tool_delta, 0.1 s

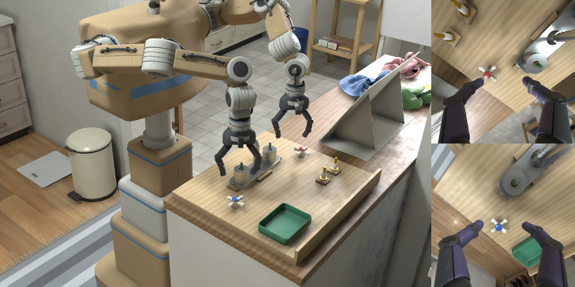R 68 836 1210, 0 100 0, 100 0 8, 70, tips 0 -44 146, 0 43 146. L 251 837 1426, 1 100 -1, -100 1 -8, 70, tips 0 44 146, 0 -43 147. Base. Camera 960, 0 52 85, 100 0 0

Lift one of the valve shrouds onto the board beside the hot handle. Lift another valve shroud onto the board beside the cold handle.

R551513498500500500501t500499500i500501500 L513551497500499500501t500501500i500499500
